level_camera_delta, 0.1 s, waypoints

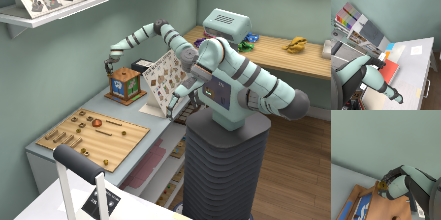R -343 865 1727, 0 100 -1, -59 1 81, 16, tips 12 26 104, 20 56 105, 5 53 105. L 54 524 788, 0 100 0, 83 0 55, 81, tips 13 10 103, 18 -89 104, 3 -90 105. Base. Camera 1036, 0 55 83, 100 0 0

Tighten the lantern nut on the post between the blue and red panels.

R499500500501573499485t502514496i499492498m500494498 L500500500500500500500 B500500500
